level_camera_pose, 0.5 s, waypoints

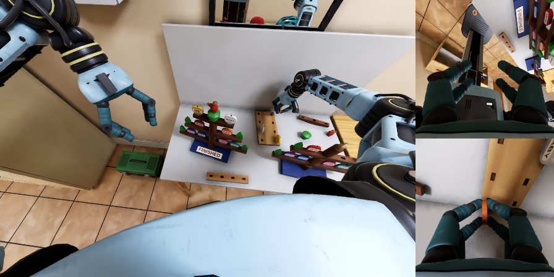R 389 576 515, -1 98 18, -100 0 -8, 1, tips 19 -9 130, 19 8 131, -19 8 130, -19 -9 130. L -164 272 190, 29 91 -31, 73 0 68, 43, tips 19 29 131, 19 -30 131, -19 -30 131, -19 29 131. Base. Head -14 60. Camera 661, 0 87 50, 100 0 0
R597644379499598518400500492001t500500500i500500500m500500500r500500500 L459568297529591469573500568043t500500500i500500500m500500500r500500500 B500500500 E500500

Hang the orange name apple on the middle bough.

R611628358486598512436500423000t500524486i500463471m500466474r500533476 Lm500501500
